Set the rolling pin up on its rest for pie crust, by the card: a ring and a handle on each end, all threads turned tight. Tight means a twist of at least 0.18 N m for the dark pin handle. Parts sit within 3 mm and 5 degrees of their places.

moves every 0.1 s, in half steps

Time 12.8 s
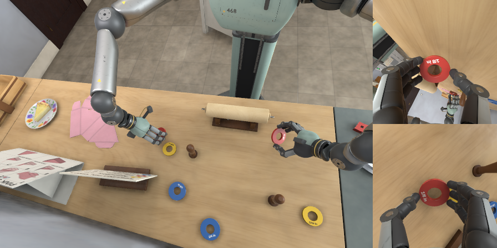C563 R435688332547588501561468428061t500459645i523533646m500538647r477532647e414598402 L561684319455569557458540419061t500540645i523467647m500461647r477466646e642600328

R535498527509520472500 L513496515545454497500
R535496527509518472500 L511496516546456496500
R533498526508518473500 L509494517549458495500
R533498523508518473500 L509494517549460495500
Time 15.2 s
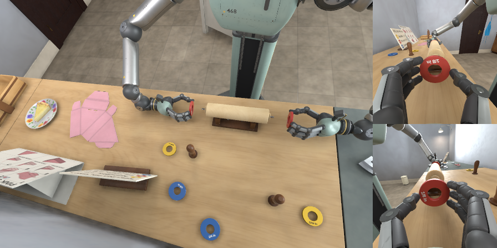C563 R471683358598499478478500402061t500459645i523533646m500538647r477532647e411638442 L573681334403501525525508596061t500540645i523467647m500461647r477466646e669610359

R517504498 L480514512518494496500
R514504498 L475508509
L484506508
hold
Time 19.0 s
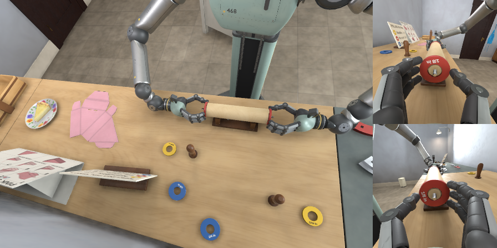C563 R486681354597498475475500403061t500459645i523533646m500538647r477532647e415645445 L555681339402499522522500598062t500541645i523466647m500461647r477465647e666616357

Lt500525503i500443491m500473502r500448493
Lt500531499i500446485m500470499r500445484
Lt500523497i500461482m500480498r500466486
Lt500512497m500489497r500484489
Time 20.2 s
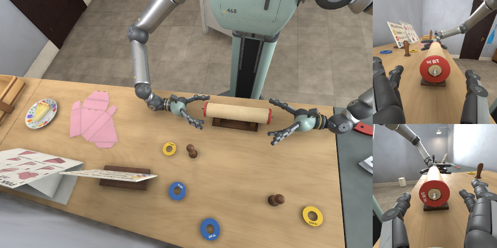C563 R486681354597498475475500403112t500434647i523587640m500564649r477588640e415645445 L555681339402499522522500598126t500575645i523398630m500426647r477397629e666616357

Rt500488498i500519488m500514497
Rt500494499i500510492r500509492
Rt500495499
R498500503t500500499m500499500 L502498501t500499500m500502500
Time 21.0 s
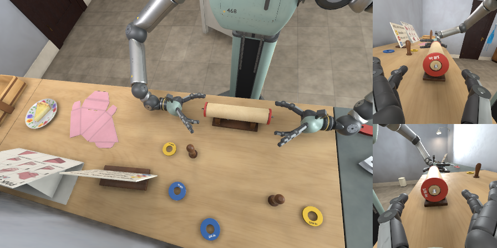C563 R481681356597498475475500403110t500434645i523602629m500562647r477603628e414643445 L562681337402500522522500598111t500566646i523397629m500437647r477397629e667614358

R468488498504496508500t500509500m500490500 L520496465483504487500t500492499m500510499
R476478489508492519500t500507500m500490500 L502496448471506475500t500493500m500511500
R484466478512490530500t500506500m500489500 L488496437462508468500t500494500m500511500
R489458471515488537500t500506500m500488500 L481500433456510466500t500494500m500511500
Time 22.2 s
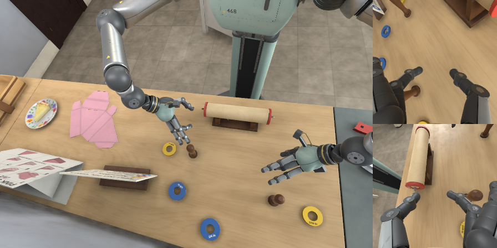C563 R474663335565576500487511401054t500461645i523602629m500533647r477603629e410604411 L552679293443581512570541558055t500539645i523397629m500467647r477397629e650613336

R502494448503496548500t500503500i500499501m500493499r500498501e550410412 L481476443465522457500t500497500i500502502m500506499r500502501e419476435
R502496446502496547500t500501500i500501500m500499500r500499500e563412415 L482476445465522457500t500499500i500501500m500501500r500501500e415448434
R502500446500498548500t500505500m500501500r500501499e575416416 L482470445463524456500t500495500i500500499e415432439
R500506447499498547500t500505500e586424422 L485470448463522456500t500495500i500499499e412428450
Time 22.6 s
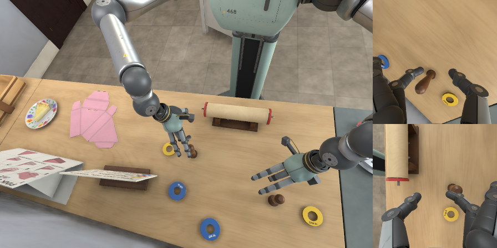C563 R473664323535594503486509401050t500463645i523604628m500531646r477602629e423585393 L549675280472596495590528534051t500537645i523399629m500469646r477398629e633604323

R501508450497498543500t500501500i500499501m500498500r500501500e585440432 L485470451465522457500t500499500m500501500e414430461
R499508456495500539500t500504499i500497503m500492498r500495504e582454442 L487472455468520460500t500497500i500501501m500506499r500500501e415432469
R499508466496500532500t500501500i500499501m500501500r500499501e570474455 L491476463474516468500i500500501m500499500e428444479
R499504472496498525500t500502500r500501499e561488464 L490476470478514473500r500500501e437452484
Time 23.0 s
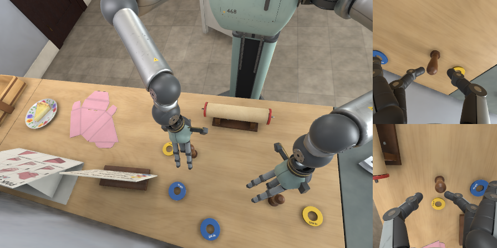C563 R472666313508600501485503401045t500465645i523602630m500529646r477599632e439574381 L547669269496597476598508516046t500535645i523398629m500470646r477397629e616589317

R499504479497498518500i500501499 L495482481483510479500e451466492
R498504486497500513500 L495484486488506486500e465476496
R499502494 Lr500499499
R500498500499500502500 Lr500498498
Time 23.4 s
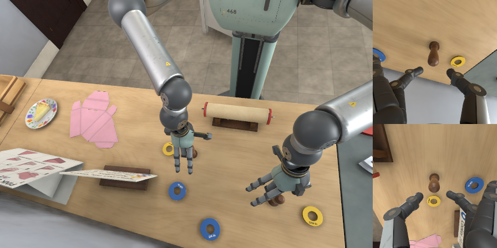C563 R472667309501600500485500401048t500466645i523601630m500532646r477601631e446574377 L547667266504595470599500512048t500534645i523397629m500468646r477399631e610583316

R499498504 L500500503500500500500
hold
R499500504 L498500503
R499508504 L494508501
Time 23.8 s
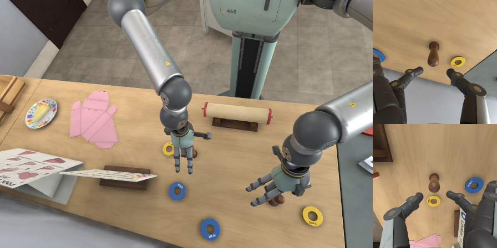C563 R472667310501600500485500401048t500466645i523601630m500532646r477601631e446574377 L547667266503595470599500512048t500534645i523397629m500468646r477399631e610584316

R498520506 L494520498e482500497
R498530506 L495530494e480498497
R499536504t500502500m500499500 L495534491t500498500m500501500r500498498e481510495
R499536504t500501500 L497536490t500499500e484518495
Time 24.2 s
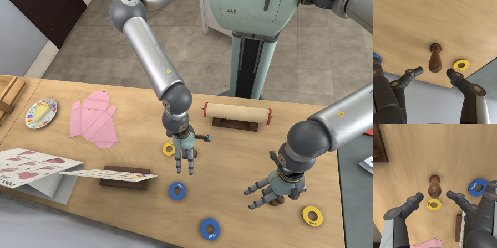C563 R472673310501600500485500401047t500467645i523601630m500532646r477601631e445577376 L546674264504595470599500512048t500534645i523397629m500468646r477399631e607584315

R499532504t500507499i500500499m500489498r500501499 L499534492t500493499i500502502m500511498r500499499
R500526503t500501500i500501499m500499500r500502498 L501526493t500499500i500499500m500501500r500498498
R500516503t500502500m500498500 L500518497t500498500m500502500
R499508504m500502501r500503497 Lm500498501r500496496
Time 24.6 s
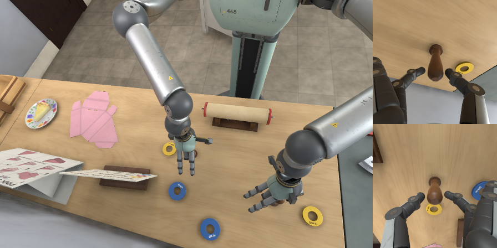C563 R472679310501600500486500401040t500470645i523600632m500528646r477600631e445581375 L546681262504595470599500512041t500531645i523398629m500472646r477400632e605587315

Ri500504497 L500500503
hold
Rt500501500i500502498m500499500r500502498 Lt500499500m500501500r500497497
Rt500504500m500495500 Lt500495500m500505500
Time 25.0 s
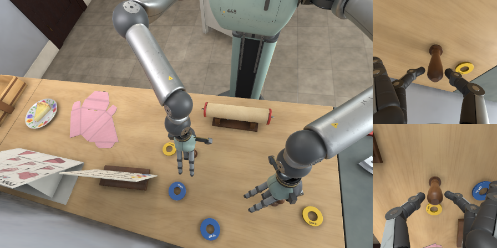C563 R472679310501600500486500401040t500470645i523603629m500528646r477600632e445581376 L546681262503595470599500512040t500530645i523398630m500472646r477400632e606588315

Rt500508500m500492500 Lt500492500i500499499m500508500
Rt500510500m500489500r500503497 Lt500490500m500510500r500497497
Rt500502500m500497499 Lt500498500m500503500
Rt500509497i500496503m500485494r500501499 Lt500491497i500501501m500515495r500499499
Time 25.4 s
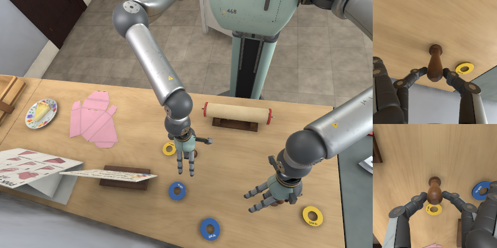C563 R472679310501600500485500401028t500476645i523603629m500522647r477599632e445581376 L546681262503595470599500512028t500524645i523399630m500478647r477401632e606588315

Rt500518493i500494505m500472487r500499501 Lt500482493i500504503m500528487r500501501
Rt500524489i500494505m500465482r500496503 Lt500476489i500507506m500535481r500504503
Ri500494505r500494504 Li500507505m500534482r500506504
Rt500524490i500494505m500466483r500494505 Lt500476489i500506505m500535482r500506504
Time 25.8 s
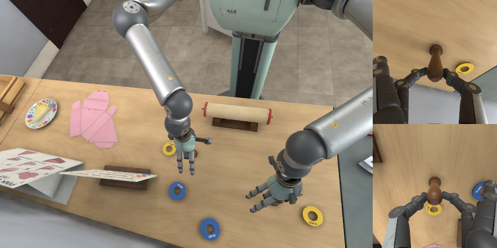C563 R472679310501600500485500401024t500478644i523595635m500520645r477593637e445581376 L546681262503595470599500512024t500522644i523406636m500481646r477407637e606588315

Ri500493505r500493504 Lt500482493i500507505m500528488r500507504
Ri500493504r500493504 Lt500488496i500507504m500519493r500507504
Ri500493504r500493504 Lt500490497i500505503m500516494r500507504
Ri500493504r500493504 Li500505503m500517494r500507504
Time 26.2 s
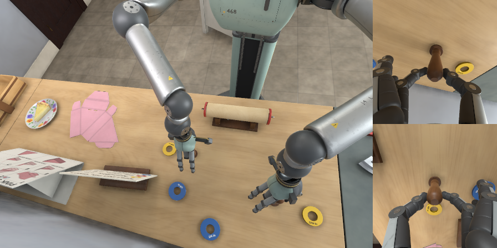C563 R472679310501600500486500401024t500478644i523588640m500520646r477586641e445581376 L546681262503595470599500512025t500522644i523413641m500480646r477414641e606588315

Ri500493504r500493504 Li500506503r500507504
L498496503i500505502r500507503
Ri500495502
Li500504502
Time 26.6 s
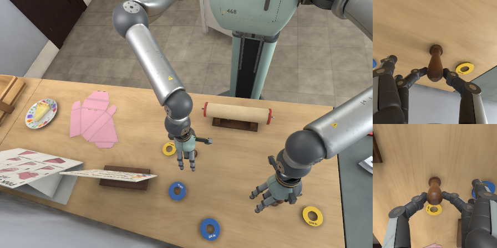C563 R472679310501600500485500401024t500478644i523580644m500520645r477580645e445581376 L546680262503595470599500512025t500523644i523419643m500480646r477423645e605588315

Ri500497501r500499500
hold
hold
R500484503r500499500 L500480510
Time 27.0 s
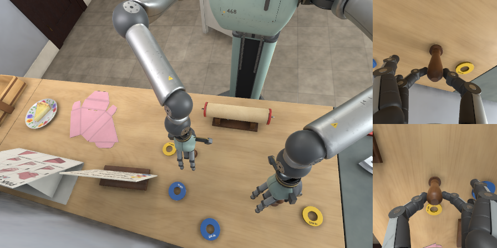C563 R472679310501600500485500401024t500478644i523578645m500520646r477579645e445581376 L546680262504595470599500512025t500523644i523422645m500480646r477423645e605588315

R499470504 L501466516
R497464508 L501462521502498504500
R494468511499500494500 L508468526507494511500
R488480516500500480500 L516478532516488522500
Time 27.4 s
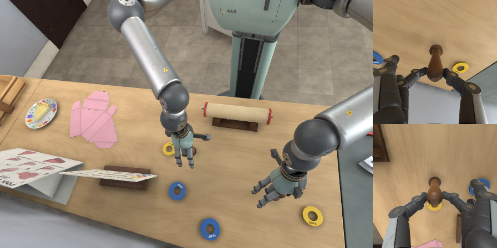C563 R471673311502600500486500401024t500478644i523578645m500520646r477578645e443578377 L546674265500596472599504514025t500523644i523422645m500480646r477423645e610585316

R482494524503502467500 L525490540526482532500
R474504533501502456500 L530498549531476539500t500488496m500519493
R472506539498502450500e417538562 L534502554533474543500t500485495m500522491
R472510546498502448500e420544567 L537508559535472543500t500483494m500526489
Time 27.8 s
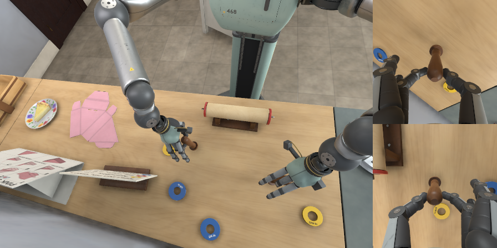C563 R467673318536593500485505401024t500478644i523578645m500520646r477578645e427583388 L553673277473596493589528536025t500522644i523422645m500480646r477423645e630590322

R472512552496504446500 L541512565537472544500t500480493m500529487
R470514555494504445500 L544516567538472542500t500478491m500533484
R472514556492504445500 L544516567538472542500t500476490m500536481
R472516562490506447500 L549518571539472541500
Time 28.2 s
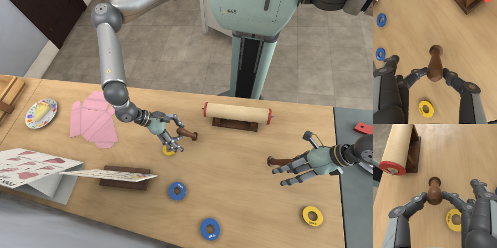C563 R461676329570571494485507401024t500478644i523578645m500520646r477578645e412596406 L562676292444582510567538563023t500522644i523422645m500480646r477423645e651598336

R473514568489506449500 L551518575541472539500
R473512570488508447500 L554518577542472537500t500477490
R474512573488508447500 L559516581542474537500t500479491i500501500m500532484
R476512577486508449500 L562512583543474536500t500477490m500535481
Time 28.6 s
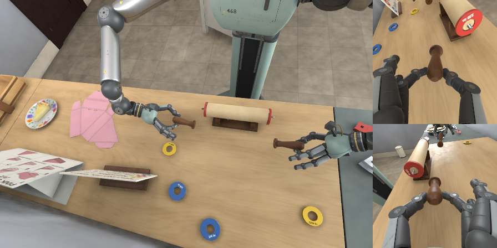C563 R456678344591538484481504402024t500478644i523578645m500520646r477578645e405609425 L573679309421559518542530586024t500522644i523423645m500480646r477423645e667600353

R477510578486508449500 L565510586544476534500
R480510575486506453500 L565506586544480531500
R483510568486506456500 L562502581542482527500t500479491m500532484e525492550
R496508550489504469500 L541502565534488519500t500480492m500531485e516500535
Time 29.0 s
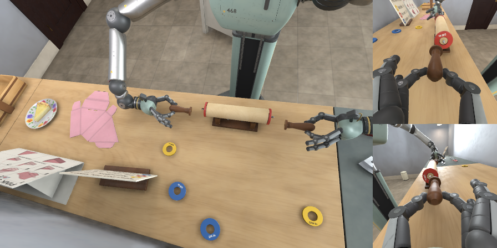C563 R452679359597504477477501403024t500478644i523578645m500520646r477578645e404621439 L587680326408535520523507597024t500522644i523423645m500480646r477423645e674597368

R509508535495502481500 L520502549523494513500t500486495i500502501m500522491r500502501
R517506513497500490500 L498504532512498507500t500490497i500501501m500517494
R520506503 L485506519r500501500
L485504509i500499500r500499500
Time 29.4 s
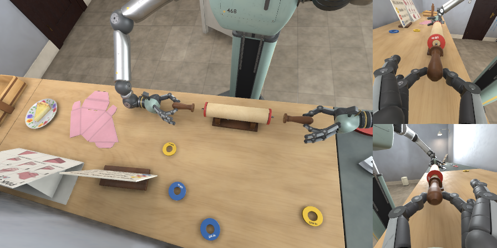C563 R455681362597498477477500403024t500478644i523578645m500520646r477578645e405625443 L586681332407529521522500598025t500522644i523424646m500480646r477424646e675597370

L495500504
hold
L500498503
hold
hold
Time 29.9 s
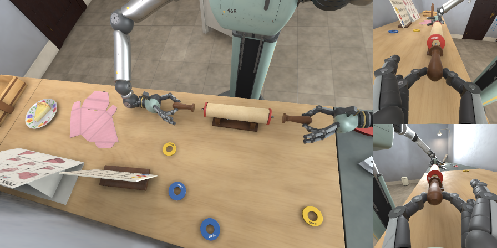C563 R455681362597498477477500403024t500478644i523578645m500520646r477578645e405625443 L586681332407529521522500598025t500522644i523423646m500480646r477423645e675597370

hold
L500500500
hold
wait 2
R513498500 L491500505500500503500
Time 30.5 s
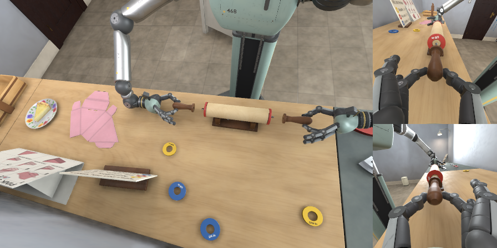C563 R455681362597498477477500403024t500478644i523578645m500520646r477578645e405625443 L586681332407529521522500598025t500522644i523423646m500480646r477423645e675597370

R524498496499498502500 L479502507
R528498494 L474502508500498503500
R526498492 L475500509500498503500
R521500496502500501500 L481500508500500503500
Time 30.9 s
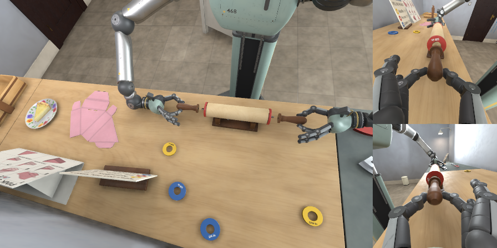C563 R461681360598499478478499402024t500478644i523578645m500520646r477578645e406627443 L581682333406527520521500598025t500522644i523423646m500480646r477423645e674598368

R513498500 L485498506
R507498501
L498498503
hold
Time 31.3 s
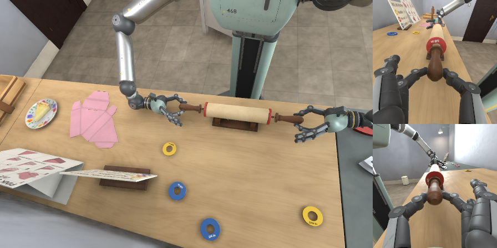C563 R463681360598499478478500402024t500478644i523578645m500520646r477578645e406628443 L579682334406526520521500598025t500522644i523423646m500480646r477423645e674599367

hold
R502498504 L498498503
R505498504 L495498504
R507498501 L492498504
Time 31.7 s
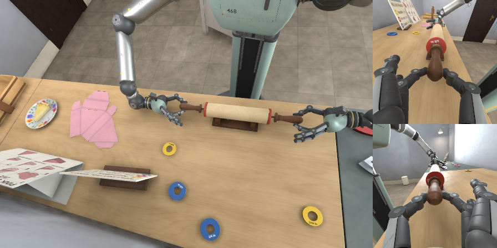C563 R464681360598499478478500402024t500478644i523578645m500520646r477578645e406628443 L578682334406526520521500598025t500522644i523423646m500480646r477423645e674599366

R508500499 L492498504
R511500499 L489498504
R511498499 L488498506
R510498500 L488498506
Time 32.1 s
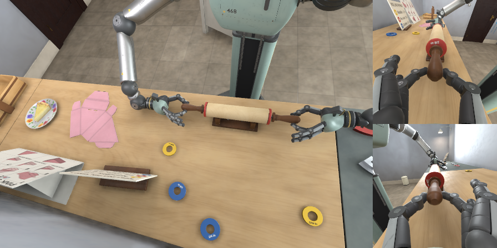C563 R466681359598499478478500402024t500478644i523578645m500520646r477578645e406628443 L576682334406526520521500598025t500522644i523423646m500480646r477423645e673599366

R512498501 L491498505
R509498502e500498497 L492498504
R507498501501500498500e500496497 L495498504497500500500
R504498501514500495500 L496498505485500503500t500488496i500499499m500519493
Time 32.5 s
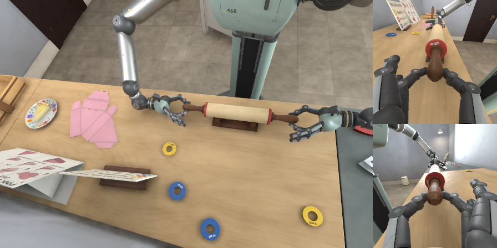C563 R467681359598499478478501402024t500478644i523578645m500520645r477578645e406628443 L574682335406526520521501598025t500522644i523423646m500480646r477423645e673599365

R505498504528500494500 L496498502471500508500t500485495m500522491
R506498502535502491500 L498498503465500509500t500483494m500526489
R504498501535502491500 L496498505465500509500t500481492m500529486
R504498501522500494500 L496498505478500506500t500479491m500532484
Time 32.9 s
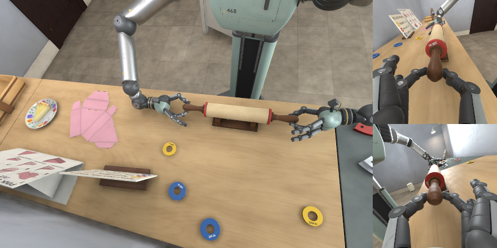C563 R467681359597499477478524406024t500478644i523578645m500520645r477578645e407630444 L574682335404525514520524595024t500522644i523422645m500480646r477423645e674599367

Lt500477490m500536482
hold
Li500501500
Lt500481493m500529487
Lt500488498m500524493
Lt500510506i500501501m500501502r500501501
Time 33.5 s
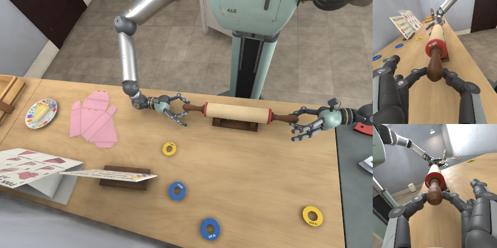C563 R467681359597499477478528406024t500478644i523578645m500520645r477578645e407630444 L574682335404525513520527594024t500522645i523423645m500480647r477423645e674599367

Lt500538505i500502501m500466505r500503500
Lt500550500i500503501m500455502r500503501
L499498502t500544496m500460499
Lt500524495i500501501m500478496
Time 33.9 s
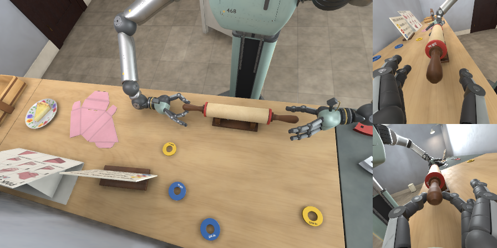C563 R467681359597499477478528406024t500478644i523578645m500520645r477578645e407630444 L573682335404525513520527594112t500568648i523426646m500438650r477426646e674599367

Lt500512496m500485496
Lt500507497
Rt500519492m500471487 Lt500505498
Rt500512497m500482494r500499500 Lt500502499
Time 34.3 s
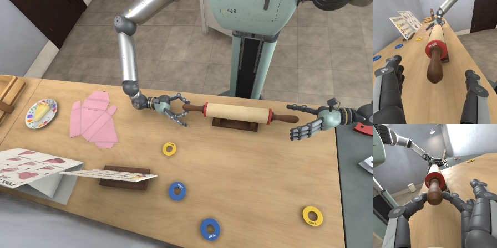C563 R467681359597499477478528406024t500478644i523578645m500520646r477578645e407630444 L574682335404525513520527594126t500575645i523425647m500427647r477426647e674599367

Rt500491506i500498501m500501503r500498501
Rt500463506i500497502m500526507r500497502
Rt500452502i500496502m500548502
Rt500457496m500545498r500498501
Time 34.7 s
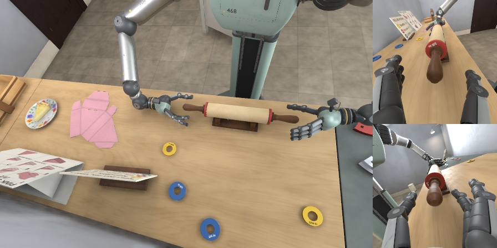C563 R468681359597499477478528406093t500443651i523575647m500553652r477575647e407630444 L574682335404525513520527594126t500575645i523426647m500426647r477426647e674599367

Rt500476494
Rt500487496m500514496
Rt500492497
Rt500495498
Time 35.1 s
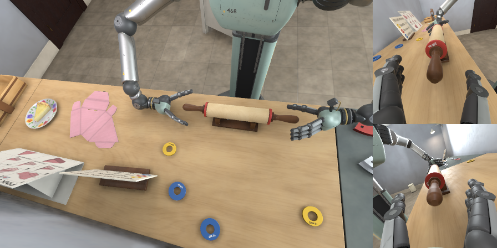C563 R468681359597499477478528406126t500425646i523574647m500573647r477574647e407630444 L574682335404525513520527594126t500575645i523426647m500426647r477426647e674599367

Rt500499499m500501499
hold
Le499496492
hold
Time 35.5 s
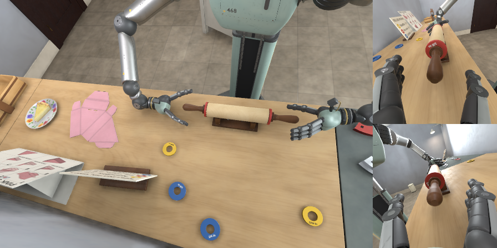C563 R468681359597499477478528406126t500424645i523574647m500574647r477574647e407630444 L574682335404525513520527594126t500575645i523426647m500426647r477426647e674598366

Re500500497 Le496494489
L500498503498500499500
hold
Re500500500 Le496496489
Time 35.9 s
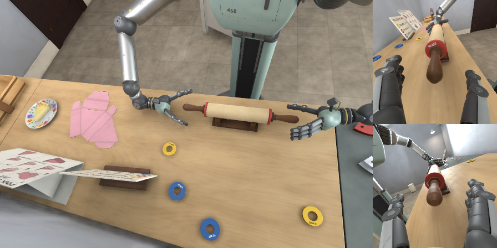C563 R468681359597499477478528406126t500424645i523574647m500574647r477574647e407630444 L574682335404525513520528594126t500575645i523426647m500426647r477426647e673597365

hold
hold
Le496498489
hold
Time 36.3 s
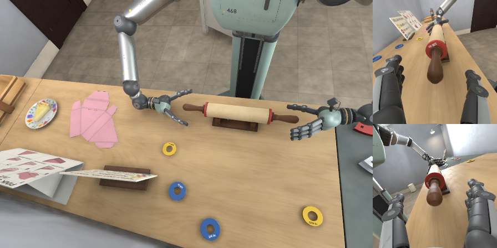C563 R468681359597499477478528406126t500424645i523574647m500574647r477574647e407630444 L574681335404525513520528594126t500575645i523426647m500426647r477426647e672596363

hold
Le497500490
Le494498488
Re501500498 L500500503e494496488
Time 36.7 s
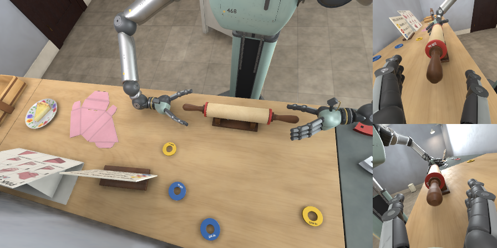C563 R468681359597499477478528406126t500424645i523574647m500574647r477574647e407630444 L574682335404525513520528594126t500575645i523426647m500426647r477426647e672595363

Le495496486
hold
Le496498492
hold
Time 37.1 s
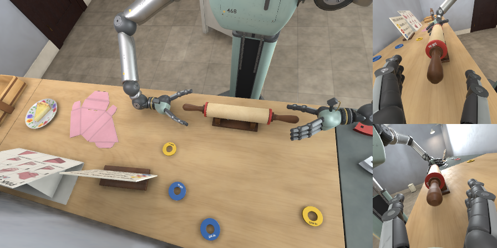C563 R468681359597499477478528406126t500424645i523574647m500574647r477574647e407630444 L574682335404525513520528594126t500575645i523426647m500426647r477426647e671594361

Le494496488
hold
L500500503500502500500e494498488
Le494498488
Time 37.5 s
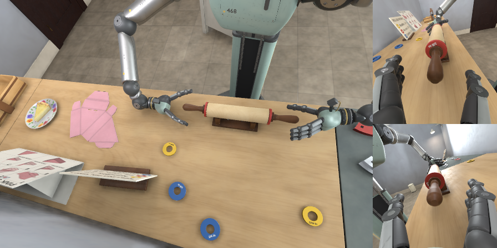C563 R468681359597499477478528406126t500424645i523574647m500574647r477574647e407630444 L574682335404525514521528594126t500575645i523426647m500426647r477426647e670593359

hold
Le494496488
hold
L499500504e491494485
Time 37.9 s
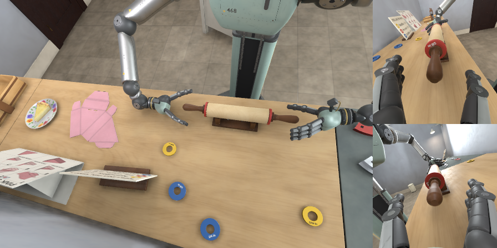C563 R468681359597499477478528406126t500424645i523574647m500574647r477574647e407629444 L574682335404525514521528594126t500575645i523426647m500426647r477426647e668592356

Le486490479
Rt500501500i500499500m500499500r500499500 Lt500499500i500501500m500501500r500501500
Rt500504500i500495500m500495500r500495500 L499498502501502506500t500495500i500505500m500504500r500505500e500512500
Rt500508500i500492500m500492500r500492500 L500498503501504511500t500492500i500508500m500507500r500508500e507530513
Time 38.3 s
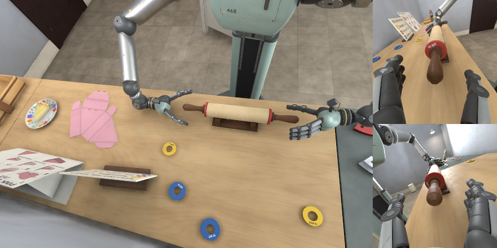C563 R468681359597499477478528406125t500427645i523570647m500570647r477570647e407630444 L573682335404523515521528594125t500572645i523429647m500430647r477429647e667592354

R500498503t500510500i500491500m500490500r500491500 L503500502503506512500t500490500i500510500m500509500r500510500
R500498503499500502500t500510500i500490500m500490500r500490500 L503498500505506514500t500490500i500510500m500510500r500510500
Rt500508500i500490500m500490500r500490500 L502498501505506514500t500492499i500510499m500510499r500510499
Rt500507499i500490499m500490499r500490499 L500498503503506512500t500493499i500510499m500510499r500510499
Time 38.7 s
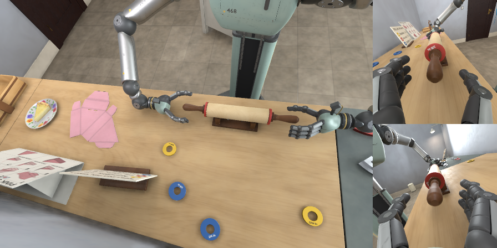C563 R468681359597499477478527406101t500438646i523558647m500557647r477558647e407629444 L574682335403512520522527594100t500561645i523443647m500443647r477443647e670601359

R500500503502498501500t500506499i500490499m500489499r500489499 L503500502503506512500t500494500i500510500m500510500r500510500
Rt500507500i500490500m500489500r500489500 L502498501503506512500t500494500i500510500m500510500r500511500
R499498502t500507500i500489500m500489501r500489500 L500496500503504510500t500493500i500511500m500511500r500511500
Rt500508500i500489500m500489501r500489500 L500498503t500491500i500511500m500511500r500512500
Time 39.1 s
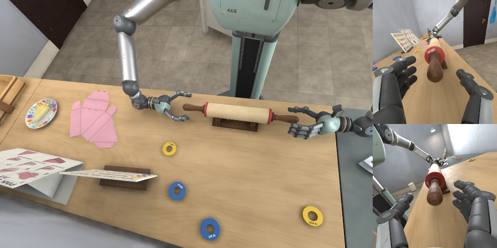C563 R468681359597500478479528406084t500444645i523547647m500546647r477546647e407629444 L574681335403504523523527593084t500555645i523454647m500453647r477454646e671611364

Rt500509500i500488500m500488500r500489500 Lt500491500i500511500m500511500r500511500
Rt500510500i500489500m500488500r500489500 Lt500491500i500512500m500512500r500512500
Rt500510500i500488500m500488500r500488500 Lt500490500i500512500m500512500r500512500
Rt500510500i500495500m500495500r500495500 Lt500490500i500505500m500505500r500505500
